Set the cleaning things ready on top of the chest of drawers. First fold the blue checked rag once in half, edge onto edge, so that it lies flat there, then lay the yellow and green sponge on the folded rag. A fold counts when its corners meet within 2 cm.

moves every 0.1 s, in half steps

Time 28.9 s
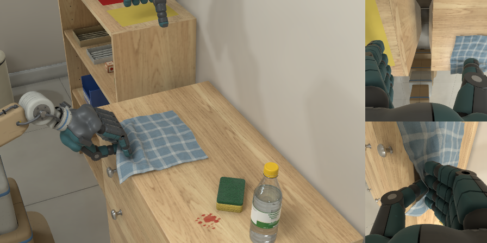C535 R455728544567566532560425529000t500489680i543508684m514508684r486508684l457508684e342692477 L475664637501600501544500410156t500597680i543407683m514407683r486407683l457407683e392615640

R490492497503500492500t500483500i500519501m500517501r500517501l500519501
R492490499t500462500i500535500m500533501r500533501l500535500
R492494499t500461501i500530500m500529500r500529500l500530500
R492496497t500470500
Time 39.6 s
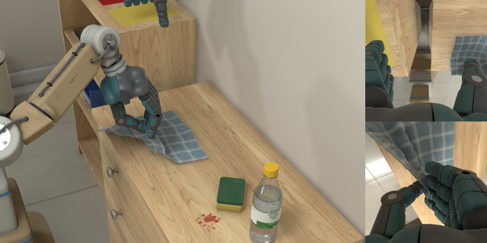C535 R475704538535593506592465514000t500489681i543508684m514508684r486508684l457508684e399675479 L475664637501600501544500410156t500597680i543407683m514407683r486407683l457407683e392615640

R559476520500520516500
R564494511500522516500
R563506505498522516500
R559514501498522518500
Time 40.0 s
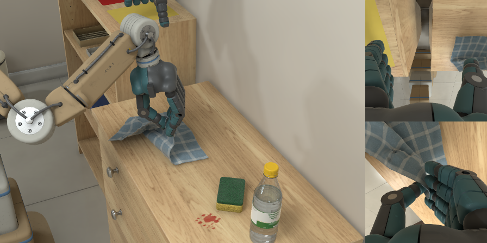C535 R491703540520598501598480497000t500489681i543508684m514508684r486508684l457508684e413674496 L476664637501600501544500410156t500597680i543407683m514407683r486407683l457407683e392615640

R548518499498520520500
R534514498498514518500
R520506498499508512500
R506500497498504504500
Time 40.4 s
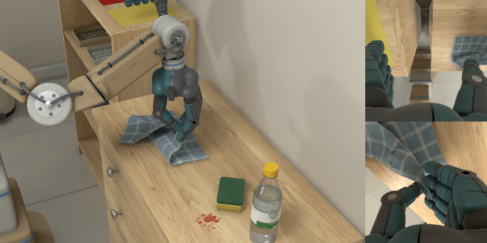C535 R498707540507600499599493488000t500489681i543508684m514508684r486508684l457508684e422669507 L476664637501600501544500410156t500597680i543407683m514407683r486407683l457407683e392615640

hold
hold
hold
hold
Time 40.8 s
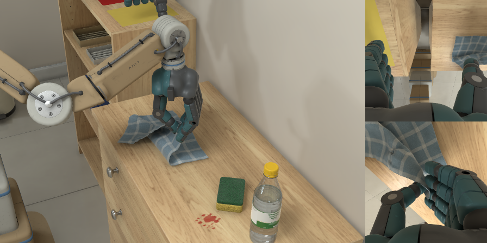C535 R498707540507600499599493488000t500489681i543508684m514508684r486508684l457508684e422669507 L476664636501600501544500410156t500597680i543407683m514407683r486407683l457407683e392615640

L484498502
hold
R496498500
hold
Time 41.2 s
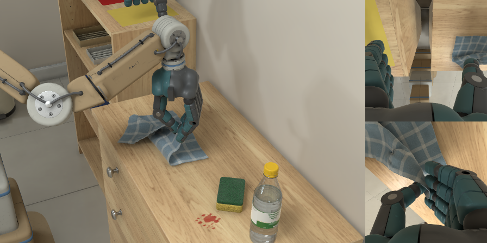C535 R498707540507600499599493488000t500489681i543508684m514508684r486508684l457508684e422669507 L475664637501600501544500410156t500597680i543407683m514407683r486407683l457407683e392616640

hold
hold
R512506501502508502500
R528518499503516506500
R536526498501518506500
